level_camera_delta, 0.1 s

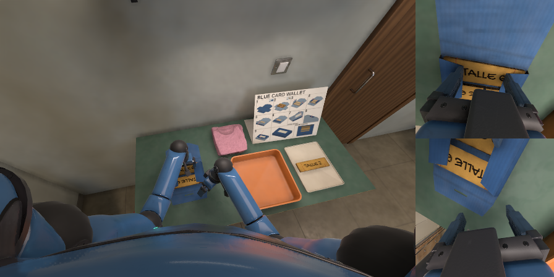R -2 834 247, -29 95 -8, 65 26 71, 94. L -125 862 361, 0 100 0, 98 0 22, 94. Base. Camera 889, 0 84 54, 100 0 0

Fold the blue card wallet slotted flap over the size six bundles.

R502503483505483496499 L500505500500500500500 B500500500
